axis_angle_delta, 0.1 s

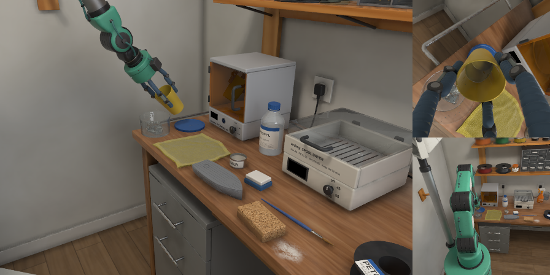R 522 652 125, 38 50 -78, 47 62 63, 69. Camera 936 -546 526, -20 89 -41, 98 22 1

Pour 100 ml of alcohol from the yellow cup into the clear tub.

position: 0.0 0.0 2.5; rotation: -0.80 0.60 0.00 8.5; gripper: 6.5
